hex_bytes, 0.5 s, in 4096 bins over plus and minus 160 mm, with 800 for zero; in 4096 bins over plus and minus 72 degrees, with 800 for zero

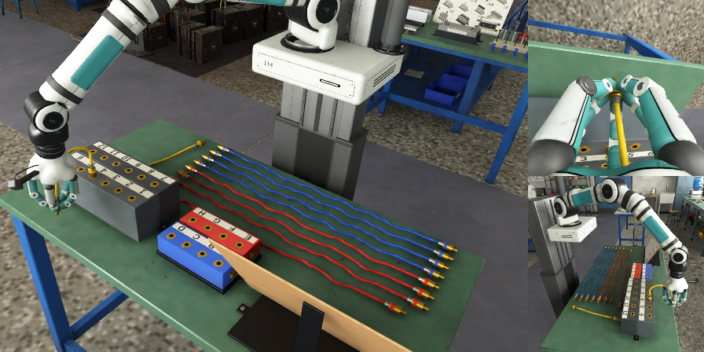R -455 697 851, -14 99 5, -19 -8 98, 13, tips 0 -14 147, 12 -4 147, 8 11 147, -9 13 147, -15 -5 147. Base. Camera 798, 4 57 82, 100 -6 0

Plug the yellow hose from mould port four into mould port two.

6E68734697D683C4E4FFF800800800800800800800800800800800800800800800800800800
